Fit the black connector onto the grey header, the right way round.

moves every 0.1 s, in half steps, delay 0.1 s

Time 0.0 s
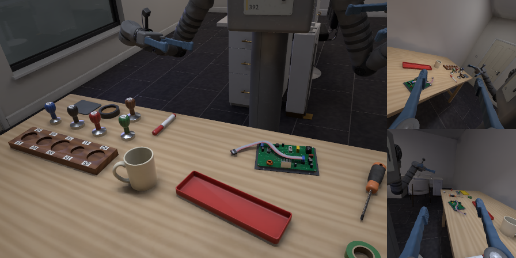C533 R482579506577507437441473424124e472613610 L615560470403507476475469592124e664620536

hold
R502504484504504500500
R505512463512510500500
R506522436520518501500
R508530414529526500500
R510538401533530500500e493512452
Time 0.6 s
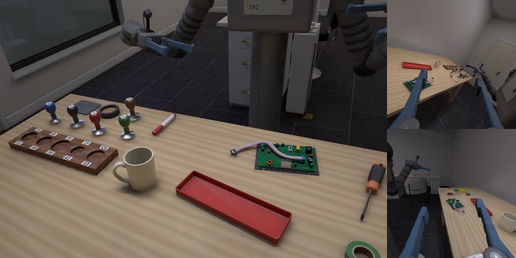C533 R483582498572513432435480427124e471613607 L615560470403507476475469592124e664620536

R508540395536534501500e493514445
R506542396536536501500
R506544399536536501500
R505546404538536499500
R503546410538536499500
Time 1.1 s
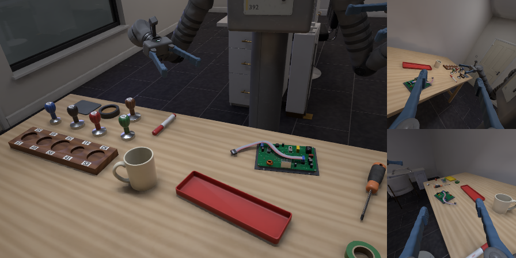C533 R485591478556531424420497440124e468615595 L615560470403507476475469592124e664620536

R503548412538538499500e488504429
R503548417536538501500e492504424
R502548422535538499500e494502421
R503546427535538499460e490496418
R504546433537538498460e479486420
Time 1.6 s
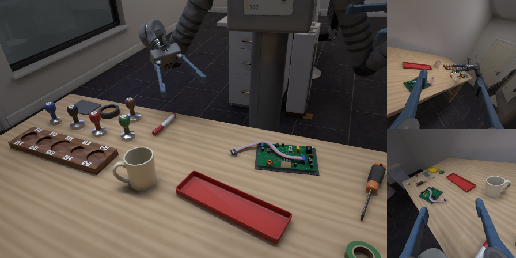C533 R486600463540548422409509460124e466616584 L615560470403507476475469592124e664620536

R505544437537538498460e462472422
R505544442535538499500e448458424
R506544446535536499460e431438423
R511544450535536499460e408410421
R509544456534536497460e398386416
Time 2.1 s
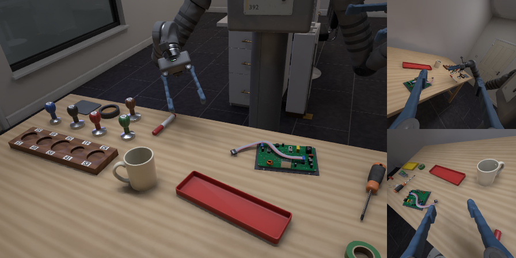C533 R487609450521567429402518487084e459610568 L615560470403507476475469592124e664620536

R508542461534538497460e408374409
R508542464534538497460e433380403
R508540468534540497478e460396397
R512538471533540495500e486414397
R516534473533540495500e506430399
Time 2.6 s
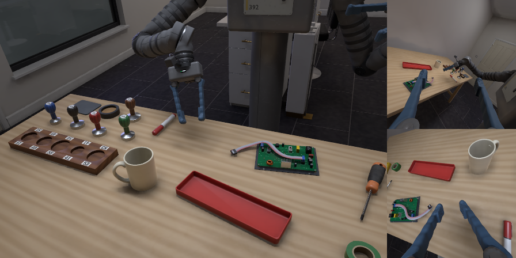C533 R490617442506582443403519517038e443588549 L615560470403507477475469592124e664620536

R521530474533538495500e520440399
R525528476533538495500e529442401
R529526479533538495500e534440402
R532524479531540497500e540436403
R535522480531540497500e545436407
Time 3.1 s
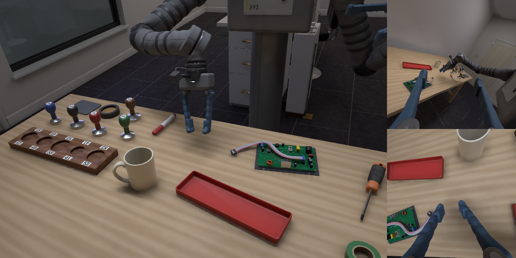C533 R495624437495593464414514549038e448573526 L615560470403507476475469592124e664620536

R536522482529542498500e551436410
R539520482529542498500e557438415
R543516482529542498500e564442418
R546514482528542496500e572448423
R549512483528542496500
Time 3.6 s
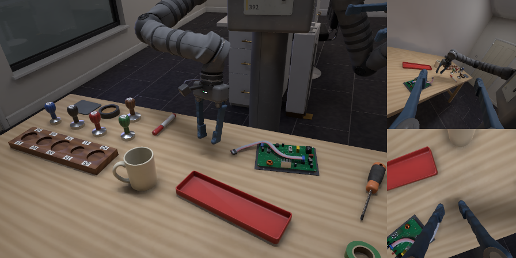C533 R503628433490599486432503573038e459561509 L615560470403507476475469592124e664620536

R551512484527542497500
R553510482524540496500
R553510482522538498500
R546508487519532497500
R537506488515526497500
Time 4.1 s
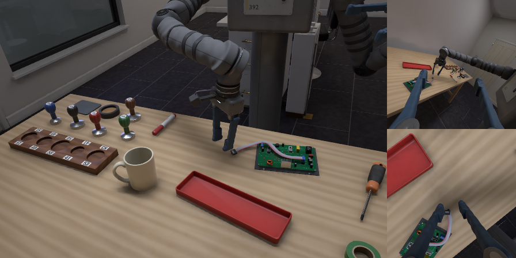C533 R513630430492599506454491588038e477558498 L615560470403507476475469592124e664620536

R526502493509518499500
hold
hold
hold
hold
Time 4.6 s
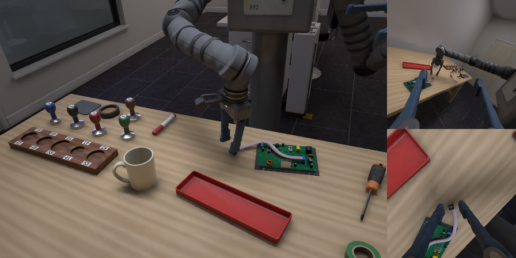C533 R516631429493599511461487591038e482558495 L615560470403507476475469592124e664620536

R500502500500500500484
R500516500502500499500
R498530501503500498500
R498542501505500497500
R498544501505500497500
R499536503
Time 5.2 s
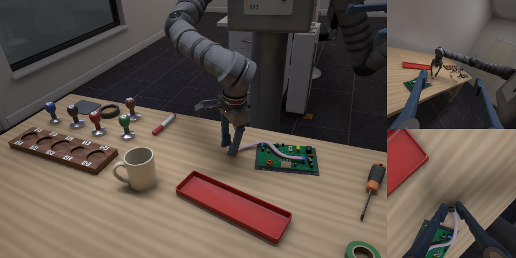C533 R516636429494599513461486591022e484561495 L615560470403507476475469592124e664620536

R498526501
hold
R500508500
hold
hold
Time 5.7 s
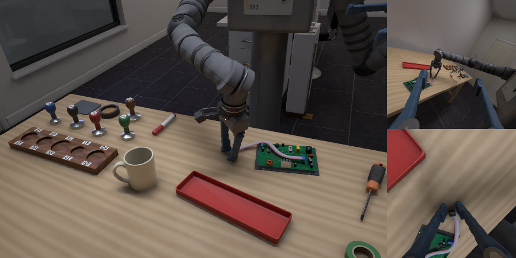C533 R516639429495599514461485591022e485563495 L615560470403507476475469592124e664620536

R500500500500500500478
hold
hold
hold
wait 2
R500496500
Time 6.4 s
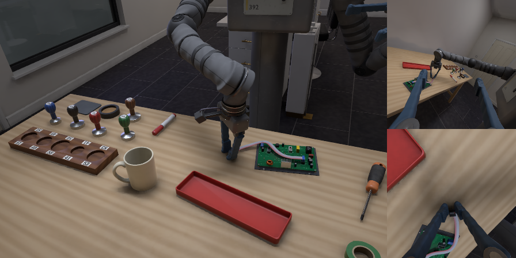C533 R516639429495599514461485591016e485563495 L615560470403507476475469592124e664620536

R500490500
R504480500
R512468500
R514468500
R512478500
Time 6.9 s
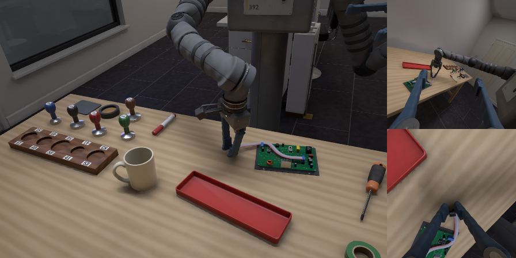C533 R517635429495599514461485591016e485560495 L615560470403507476475469592124e664620536

R507488500
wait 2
R500500500
hold
R500490500500492500500
R500472500501480497500
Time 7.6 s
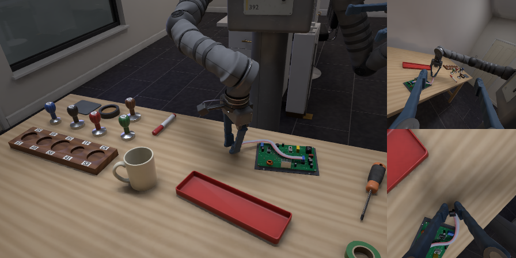C533 R518634429495599514461485591016e485559494 L615560470403507476475469592124e664620536

R496452498502468496500
R491440497503458493500
R488446496505438492500
R492464498506408487500
R497482499508384483500
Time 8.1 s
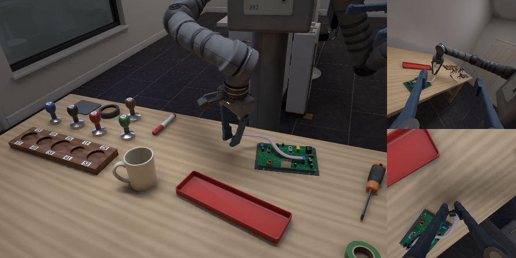C533 R517625429494599513436486576016e483552494 L615560470403507476475469592124e664620536

R500492500510370482500e501480497
R500498500509364480500
R500498500509360480500
R499500498509360480500
R500500500508360478500
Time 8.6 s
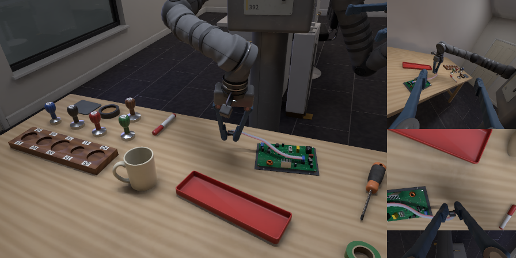C533 R517623428494599514400495496016e483548493 L615560470403507476475469592124e664620536

R500500500508360478500
R498500501508358478500
R497498499502378477500
R494494494493414471500
R490492492485446467500
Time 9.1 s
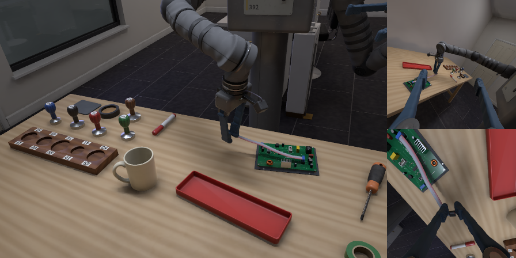C533 R517623428496599513443509418016e481544493 L615560470403507476475469592124e664620536

R490490492482466461500e421528539
R489490490481474460500
R487488492480478458500
R487490492483480459500
R487492492483480459500
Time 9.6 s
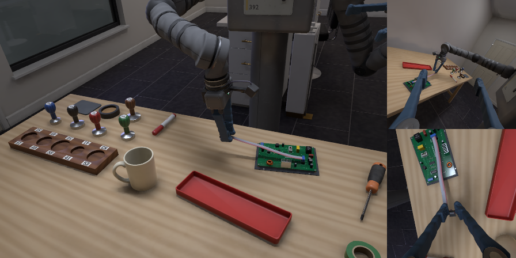C533 R515622427517598504465510407016e469549500 L615560470403507476475469592124e664620536

R488492493483482463500
R490496495485486469500
R492496495489490479500
R495498496494494487500
hold
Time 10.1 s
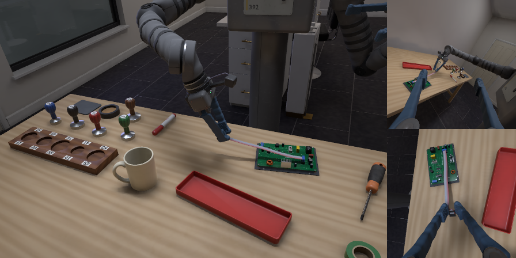C533 R513620425540591497479506402016e460555507 L615560470403507476475469592124e664620536

hold
hold
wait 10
R501500502499500498500
R512494500497500492500
R526490495495500484500
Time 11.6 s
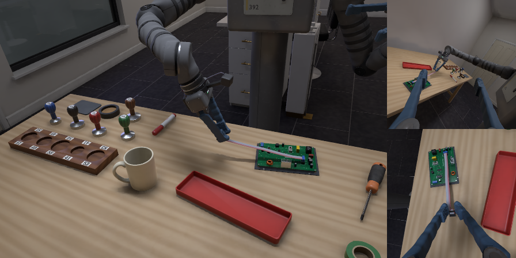C533 R513620425543590496480506402016e459556507 L615560470403507476475469592124e664620536

R547486491491500475500
R566486488488500467500
R585490488487502461500
R594496487487502458500
R598504489486502457500
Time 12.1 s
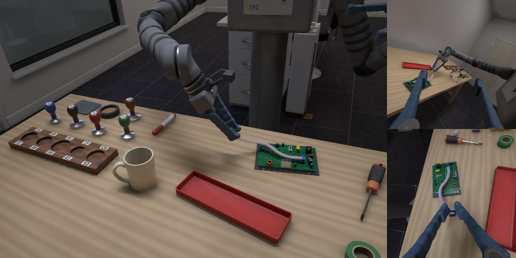C533 R522618424556582492480503402016e460562509 L615560470403507476475469592124e664620536

R597510492486502457500
R594518499486502457500
R589524505485502458500
R578534514483502456500
R566540521485502458500
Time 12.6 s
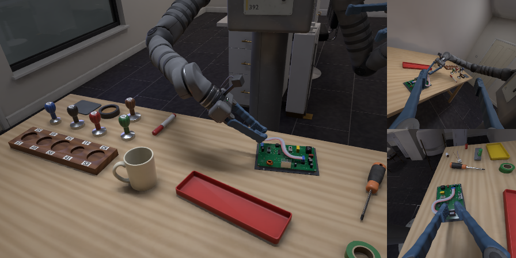C533 R543621423579559484480500402016e466580513 L615560470403507476475469592124e664620536

R547546525488502467500
R530548524493502478500
R515540516
R507528510
R502514503
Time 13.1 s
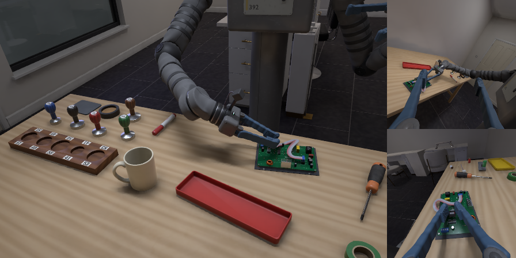C533 R551629427588543480479497402016e470592520 L615560470403507476475469592124e664620536

hold
hold
R500502500
hold
hold
R500506500504496495500
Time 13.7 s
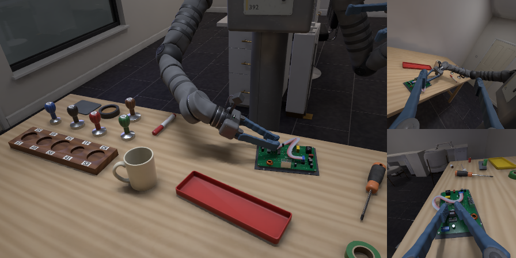C533 R551631427588543480479497402016e470592520 L615560470403507476475469592124e664620536

R500510500509492492500
R500510500509494492500
R498508501
R494504502503498501500
R488500503502500506500
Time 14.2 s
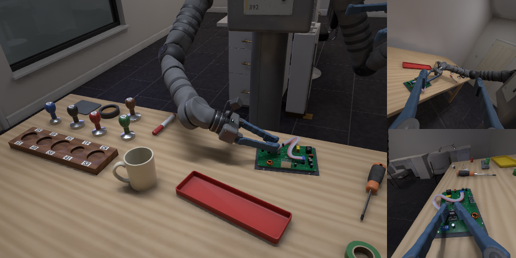C533 R551632427590540484482502402016e473592517 L615560470403507476475469592124e664620536

R485498503502500511500
R483498504502500511500
R486498504503500508500
hold
R496500500
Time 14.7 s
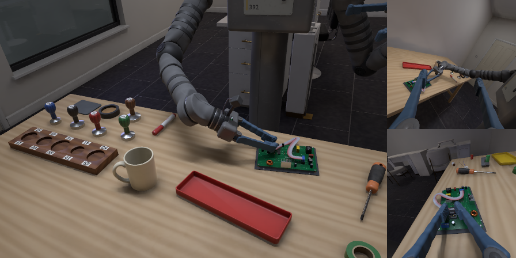C533 R549632428588545485482502402016e470590517 L615560470403507476475469592124e664620536

R502500499
R502494499
R502490499
R496488500
R489490502
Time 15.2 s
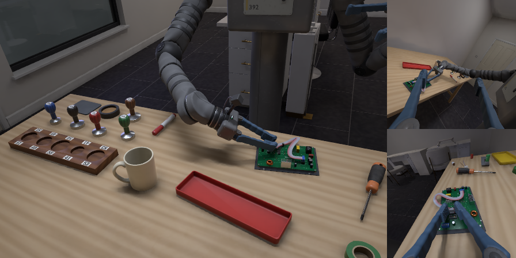C533 R549631428588545485482502402015e470589517 L615560470403507476475469592124e664620536

R488494503
hold
hold
hold
R498500501498500501500
R496502500496500505500
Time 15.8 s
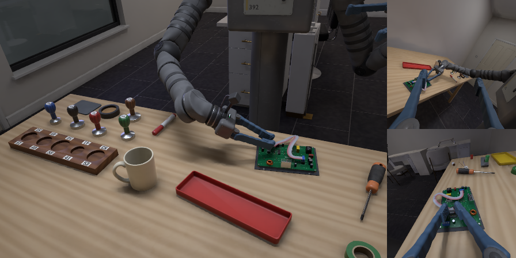C533 R548630428588545485482502402015e469589518 L615560470403507476475469592124e664620536

R496504500
hold
R498504501
hold
R500504500
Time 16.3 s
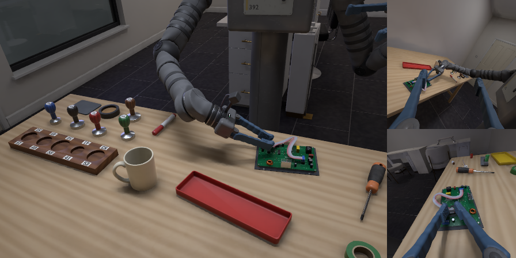C533 R547631428587547484482500402015e468589518 L615560470403507476475469592124e664620536

R500506500
R500508500
R500510500
R500512500
R500514500
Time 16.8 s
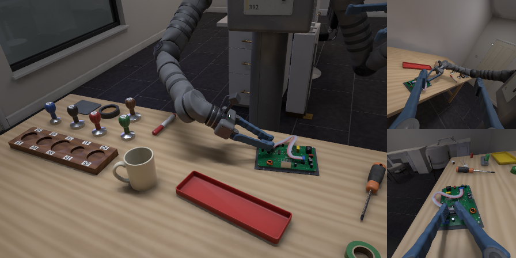C533 R547631428587546484482500402015e468589518 L615560471403507476475469592124e664620536

R500516500
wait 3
R500506500
R500498500
R502496499
hold
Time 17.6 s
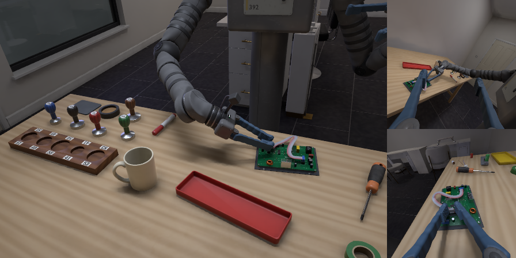C533 R547631428587547484482500402015e468589518 L615560470403507476475469592124e664620536

hold
R503500501
R501502502
R501504502
R500508500
R500510500
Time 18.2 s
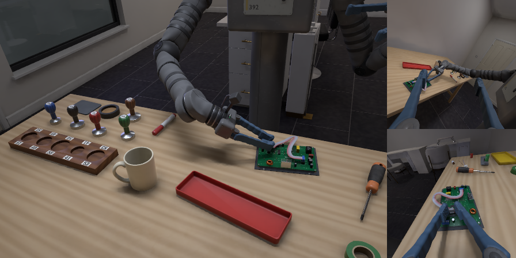C533 R547631428587547484482500402015e468589518 L615560470403507476475469592124e664620536

R500512500
R500514500
R500514500
R500514500
hold
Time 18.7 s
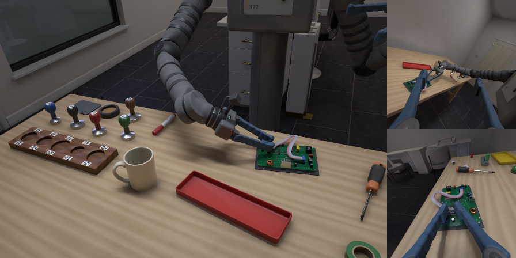C533 R547632428587546484482500402015e469589518 L615560471403507476475469592124e664620536

hold
R500516500
R498520501
R498522501
R498526501
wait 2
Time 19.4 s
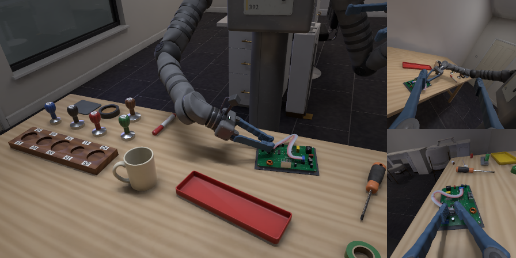C533 R547632428588546484482500402016e469590518 L615560471403507476475469592124e664620536

hold
R500512500
R500506500
R500502500
R500498500
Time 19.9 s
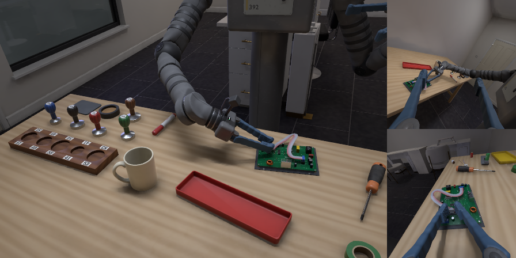C533 R547633428587546484482500402016e469590518 L615560471403507476475469592124e664620536

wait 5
R500496500
R500494500
hold
hold
R500502500
R500508500
hold
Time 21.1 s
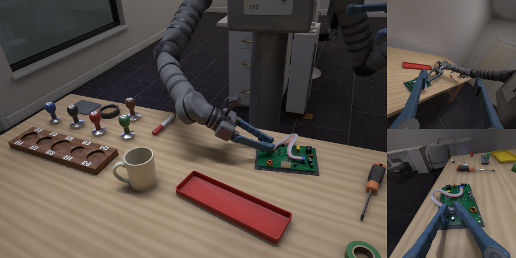C533 R547633428587547484482500402016e469589518 L615560470403507476475469592124e664620536

hold
R500506500
R500504500500500500514
R500502500
hold
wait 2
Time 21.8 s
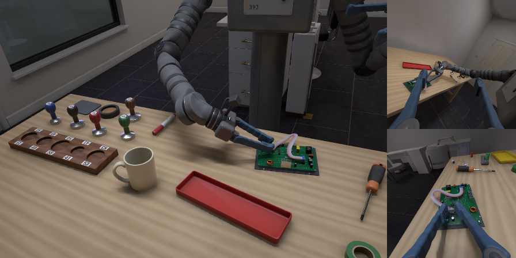C533 R547633428587546484482500402030e469590518 L615560470403507476475469592124e664620536

hold
R500498500
R498488501
R497474502499502503540
R491446508499504506500e468488513
R482422516499506510500
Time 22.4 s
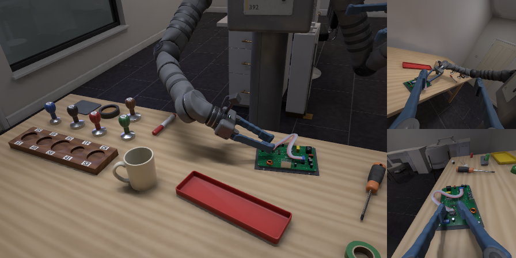C533 R547630428587547484481500402030e467589519 L615560470403507476475469592124e664620536

R471408528498508516500
R458406539497512521500
R450414551496514527500
R444424557496516531500
R447438554497516528500
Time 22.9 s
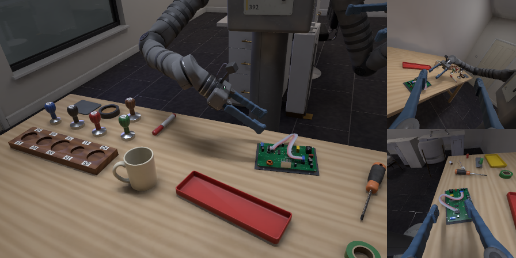C533 R539612436577559475473494404070e451580527 L615560470403507476476469592124e664620536

R454456547498514523500
R470474531498508516500
hold
hold
R498498501501500502500
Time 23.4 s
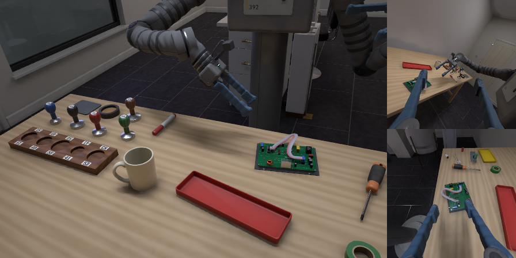C533 R533606442568567470468490406070e444573531 L615560470403507476475469592124e664620536

hold
hold
R500500500
hold
hold
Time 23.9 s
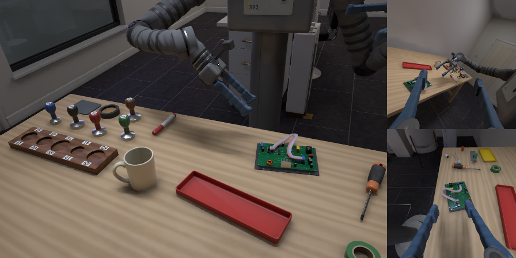C533 R533606442568567470468490406070e444573531 L615560470403507476475469592124e664620536

hold
hold
hold
hold
hold
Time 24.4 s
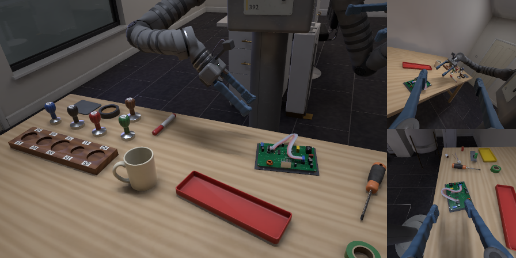C533 R533606442568567470468490406070e444573531 L615560470403507476475469592124e664620536

done
